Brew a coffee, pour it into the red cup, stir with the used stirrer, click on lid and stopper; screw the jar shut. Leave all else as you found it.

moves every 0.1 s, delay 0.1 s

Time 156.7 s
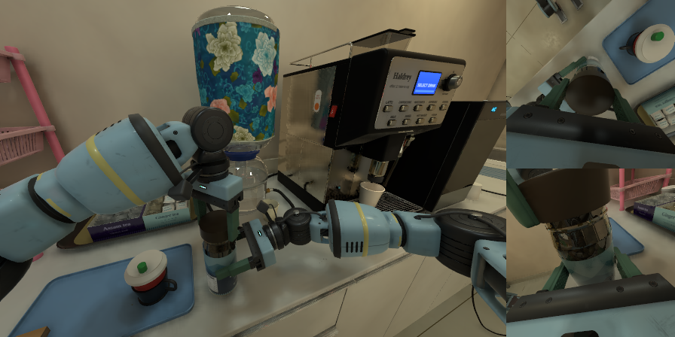C522 R478588323406521473472501596074e599561309 L481566322500600499415500552076e426539276 E483522

hold
hold
L500500500500500500500
hold
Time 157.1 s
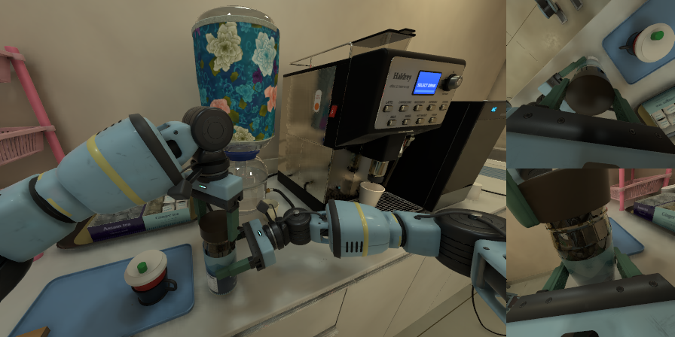C522 R478588323406521473472501596074e599561309 L481566322500600499415500552076e426539276 E483522

hold
hold
L500500500
hold
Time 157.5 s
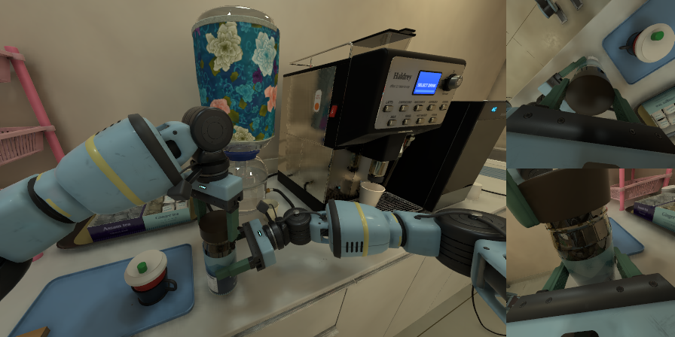C522 R478588323406521473472501596074e599561309 L481566322500600500415500552076e425539276 E483522

hold
hold
L500500500500500500514
hold
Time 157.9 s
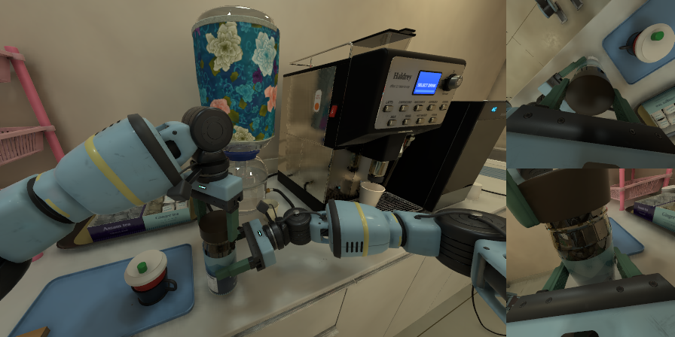C522 R478588322406521473472500596074e599561309 L481566322500600500415500552083e425539276 E483522

hold
hold
L500500500500495500500e500495500
Re500500500 L501499502500474500500e498478495
